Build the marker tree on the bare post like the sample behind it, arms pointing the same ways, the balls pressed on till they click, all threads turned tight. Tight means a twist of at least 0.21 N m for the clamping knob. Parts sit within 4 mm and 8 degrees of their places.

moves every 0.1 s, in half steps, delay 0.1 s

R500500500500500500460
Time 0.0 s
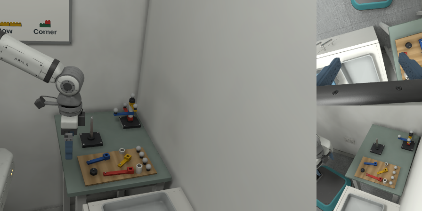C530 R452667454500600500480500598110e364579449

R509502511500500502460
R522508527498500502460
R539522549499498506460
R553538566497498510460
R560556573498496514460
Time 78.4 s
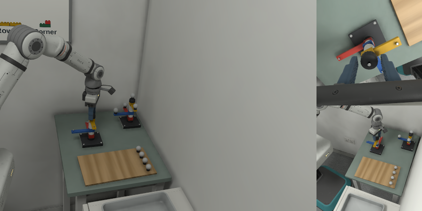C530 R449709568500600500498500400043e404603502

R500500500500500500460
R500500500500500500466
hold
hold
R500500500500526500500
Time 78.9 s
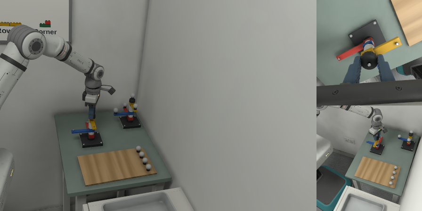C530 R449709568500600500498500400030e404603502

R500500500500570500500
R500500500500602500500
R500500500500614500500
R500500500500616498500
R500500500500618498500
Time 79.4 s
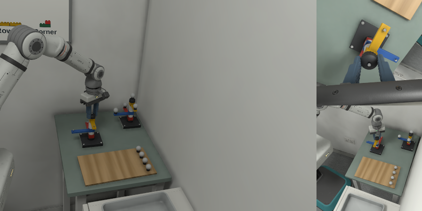C530 R449709568500600500433500426030e404603502

R500500500500618498500
R500500500500616498500
R500500500500616498500
R500500500500616498500
R500500500500616498500
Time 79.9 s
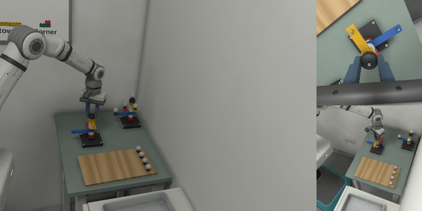C530 R449709568499600500402499520030e404603502

R500500500500616498500
R498500500500618498500
R498498500498618498500
R498498500498616498500
R498498500498616498500
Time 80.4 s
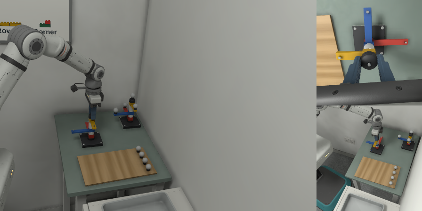C530 R450709568500600501468499595030e404603502

R498498500498616500500
R498498500498616500500
R498498500498616500500
R498498500500618500500
R498498500500612500500
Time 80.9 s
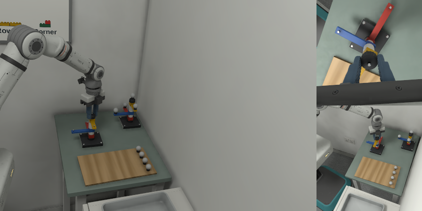C530 R449709568500600500564500577030e404603502

R498498500500600500500
R498498500500588500500
R498498500500580500500
R498498500500574500500
R500498500500566500500
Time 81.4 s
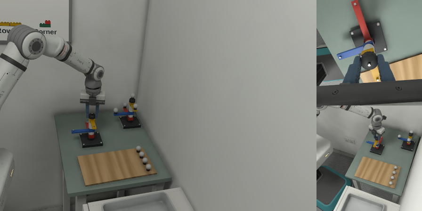C530 R449709568500600500600500507031e404603502

R500498500500558500500
R500498500500550500500
R500498500500536500500
hold
hold
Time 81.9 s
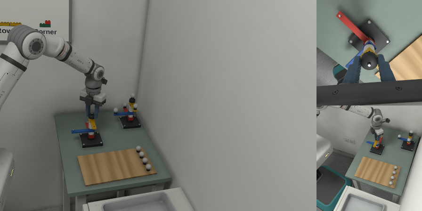C530 R449709568500600500594500467031e404603502

hold
R498498500500502500512
hold
hold
R500500498
hold
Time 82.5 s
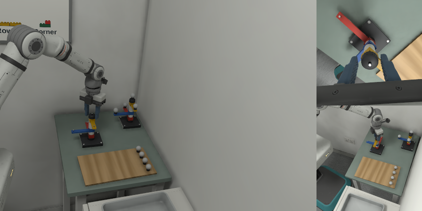C530 R449709568500600500594500466042e404603502

hold
hold
R500476500
R504454499500498500494
R516448496500496500500
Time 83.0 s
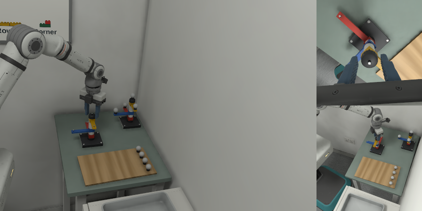C530 R449706568500600500594500466042e404602502

R535464491500494500500
R569486487500486500500
R596504481498480500500
R616524477500474500500
R624538474500468500500
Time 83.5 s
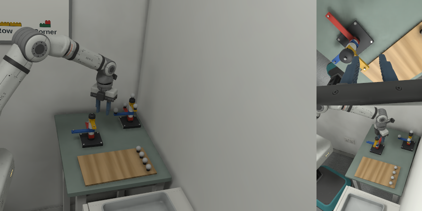C530 R465701565500600500597500477036e409603500

R623548472500464500500
R620556474500464500500
R612564477500466500500
R604568478500470498500
R586564481500476498500
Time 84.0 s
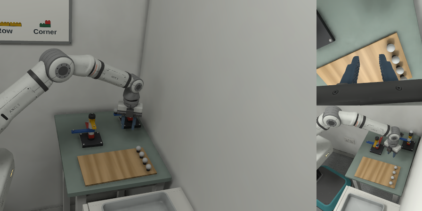C530 R496715558499600500600501507036e428620502

R567556485502484498500
R545542490502490500500
R528528494500494500500
R514514498
hold
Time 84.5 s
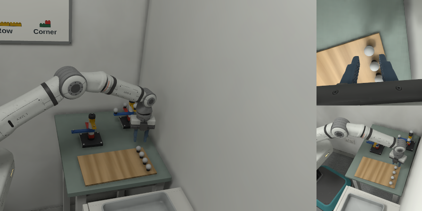C530 R509726555499600500598501519036e439635503

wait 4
R498500500
hold
hold
hold
R498520498
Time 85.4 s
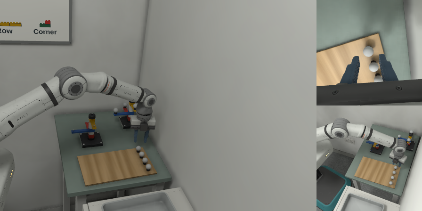C530 R509727555500600500598500519036e440636503

R496542499
R496552499
R498544500
R498534498
R500526498
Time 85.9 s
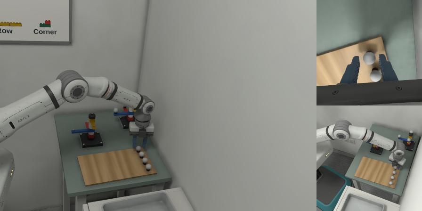C530 R509737555500600500598500519036e441639504

R500514500
hold
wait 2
R500498500500500500464
hold
hold
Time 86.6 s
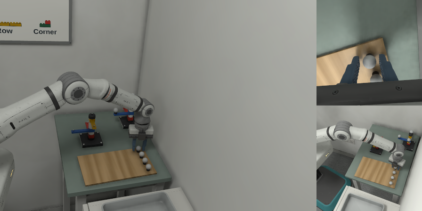C530 R509739555500600500598500519036e442641504

hold
hold
hold
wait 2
R498480500
R494458503
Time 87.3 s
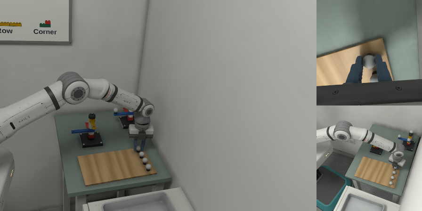C530 R509739555500600500598500519023e442641504

R477444511
R456446522
R428454538
R408460550
R394468556
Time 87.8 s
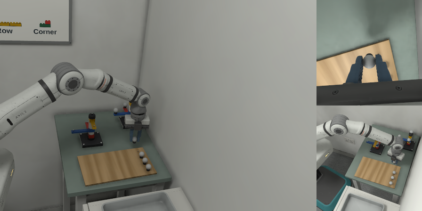C530 R500727559500600500598500519023e435631505

R393476558500500500500
R391484559
R391488559
R389490559
R391494559
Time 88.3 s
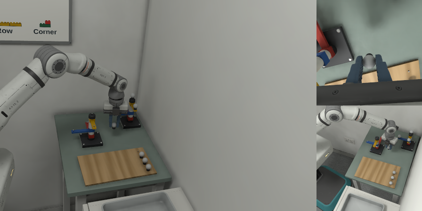C530 R473722574500600500598500519023e420620511

R395498558
R402502553
R415502545
R430504537
R451508527
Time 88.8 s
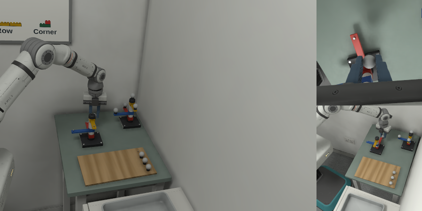C530 R447721588500600500598500519023e407618518

R468510516
R485506508
hold
hold
hold
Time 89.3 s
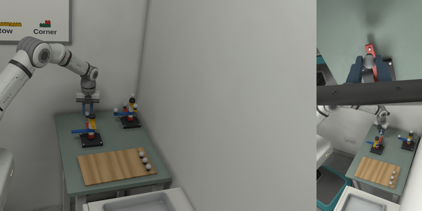C530 R439723592500600500598500519023e403618520

hold
R500516502
R501530506500500502500
R501534506
R500526502
R500518500502500500500
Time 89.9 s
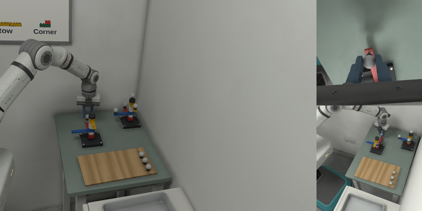C530 R439728593499600500598501519023e404621522

R500518500
R500516500
R500514498
R500512500
hold
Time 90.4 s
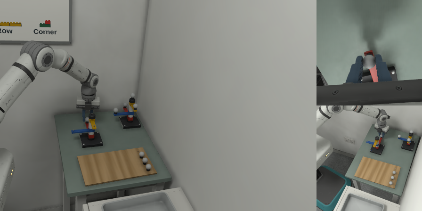C530 R439732593499600501598501519023e405623523

hold
R500510500
R500520500
R500526500
R500532500
R500534500
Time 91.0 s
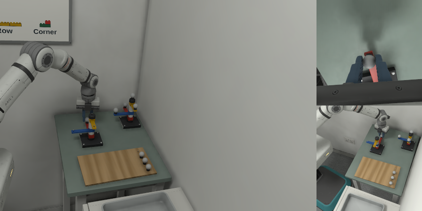C530 R439733593499600501598501519023e405623524

hold
hold
hold
R500520500
R500510500
R500502500
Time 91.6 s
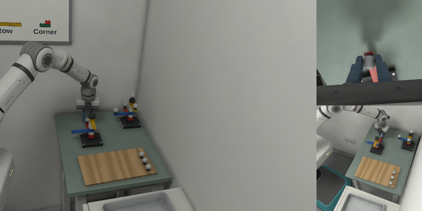C530 R439733593499600501598501519023e405624524

R500496500
hold
hold
R500496500500500500513
hold
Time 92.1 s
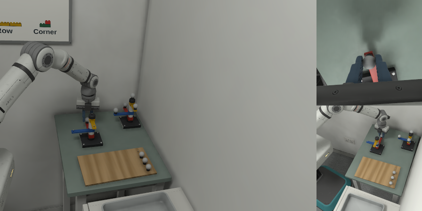C530 R439733593499600501598501519023e405623523

hold
hold
hold
hold
R500478500
R502456498
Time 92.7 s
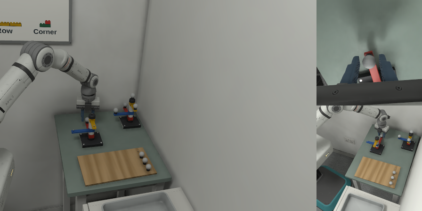C530 R439733593499600501598501519036e405623523

R513448492
R528458480
R554470467
R576480450
R593490438
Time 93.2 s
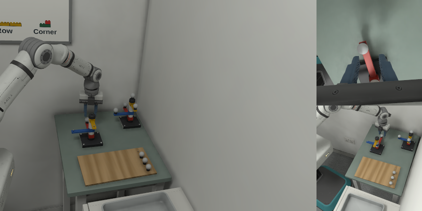C530 R445722590499600501598501519036e406618518

R600496433
R604502430
R606504430
R606508430498500498500
R604508432
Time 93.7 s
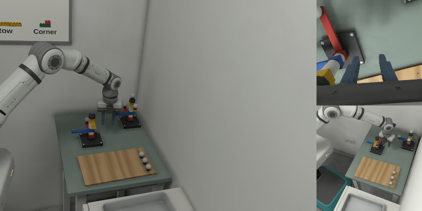C530 R471721573499600501598501519036e419618510

R604512432
R604512432
R600512433
R593512438
R578512448
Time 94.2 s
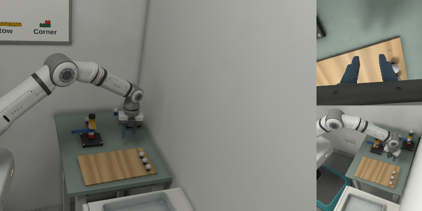C530 R497724555499600500598501519036e433625502

R563510458
R547506472
R532504480
R515502490
hold
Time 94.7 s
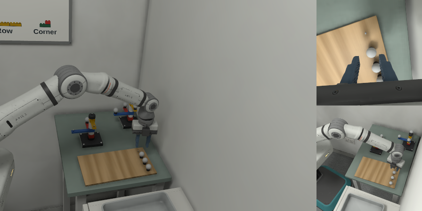C530 R513726545500600500598500519036e441632498

hold
R500522500
R502542498
R502552498
R502544500
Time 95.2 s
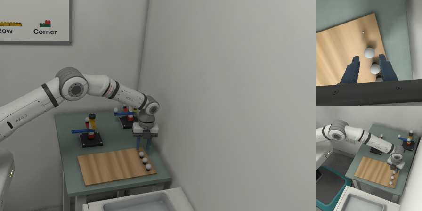C530 R513731544500600500598500519036e442635498

R500536500
R500526500
R500514500
hold
hold
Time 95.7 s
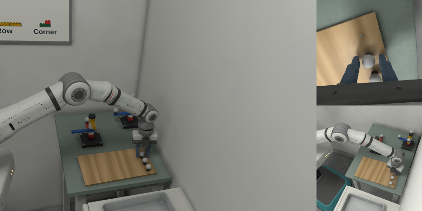C530 R514739544500600500598500519036e444639499

hold
R498498500500500500464
hold
hold
R500500500
hold
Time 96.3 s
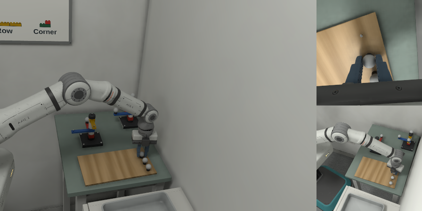C530 R513739544500600500598500519023e444639499

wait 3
R500478500
R494454501
R474428503
R449416509
R425412512
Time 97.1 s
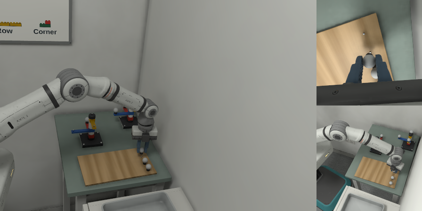C530 R512731545500600500598500519023e441633498

R409416514
R399424517
R393432518
R387440519
R384448519
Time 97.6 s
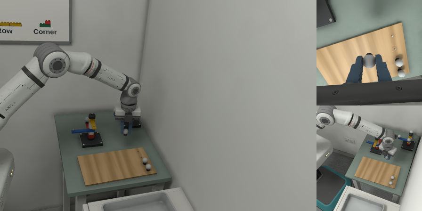C530 R489711548500600500598500519023e424611496

R380460520
R378472522
R376488522500500500500
R378502520
R385522519
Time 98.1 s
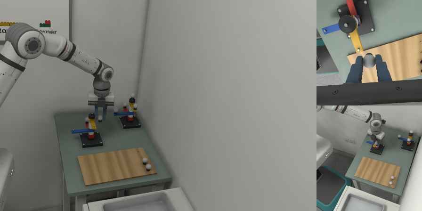C530 R458702554501600500598499519023e405597493

R395536518
R415546515
R437544510
R461538507
R476528503
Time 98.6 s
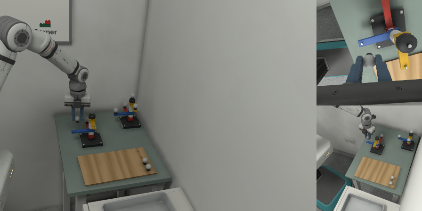C530 R433711558501600500598499519023e395595495

R488514502
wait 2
R500500500
hold
R500500500
hold
R502500500
hold
